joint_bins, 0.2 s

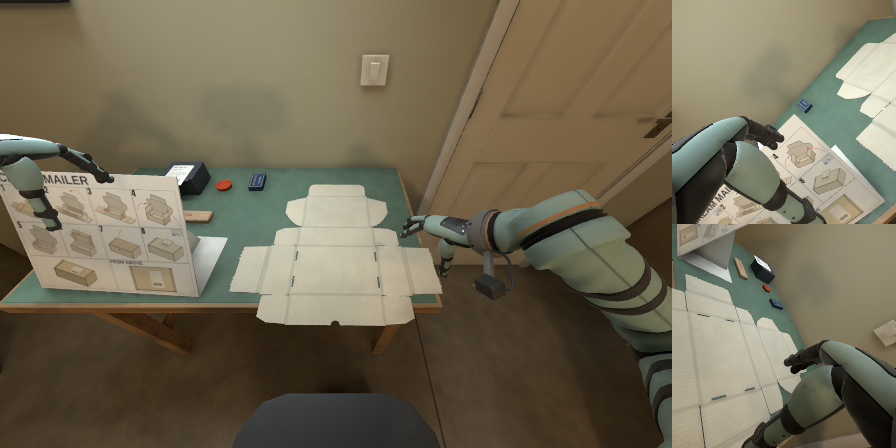R joints 38 56 -13 144 94 -107 68, 390 -163 203, 9 6 -99, 82 57 11, 81, tips 13 -10 103, 18 89 104, 3 90 105. L joints -4 97 43 124 121 -98 68, 393 372 334, 0 0 -100, -100 0 0, 81, tips 13 10 103, 18 -89 104, 3 -89 105. Torso joints 230. Base. Head 0 40. Camera 150 1 552, 66 0 -75, 0 -100 0

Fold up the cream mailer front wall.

128 128 128 128 128 128 128 255 128 128 128 128 128 128 128 126 128 128 128 128 128 128 128 128 255 128 128 128 128 128 128 128 128 128 128 128 128 128 128 128
